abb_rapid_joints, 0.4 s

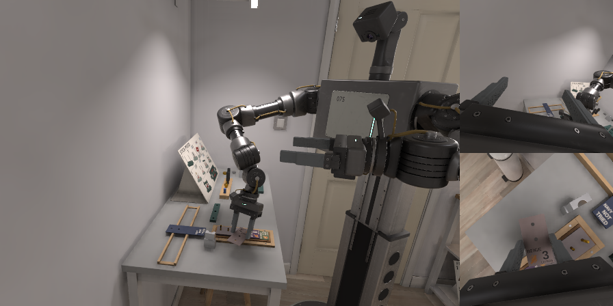R joints 76 21 -113 107 -51 -34 -49, 469 -93 65, 27 19 -94, 59 -80 0, 51. L joints 29 42 3 135 -59 -13 -93, 519 208 470, 68 -73 -7, -73 -68 1, 110. Torso joints 895. Base. Camera 813 582 593, -37 -88 -29, -93 37 5
T_ROB_R: MoveAbsJ [75.8,20.9,-113.1,106.7,-51.0,-34.2,-49.5], vmax, fine, tool0;
T_ROB_R: g_MoveTo 50.8;
T_ROB_L: MoveAbsJ [29.0,42.1,3.2,135.5,-58.9,-13.0,-93.5], vmax, fine, tool0;
T_ROB_L: g_MoveTo 110.0;
Set_torso [895.1];
Set_base [0.0,0.0,0.0];

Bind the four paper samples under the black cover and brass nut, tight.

T_ROB_R: MoveAbsJ [75.0,20.3,-111.3,107.5,-59.5,-38.7,-26.9], vmax, fine, tool0;
T_ROB_R: g_MoveTo 40.0;
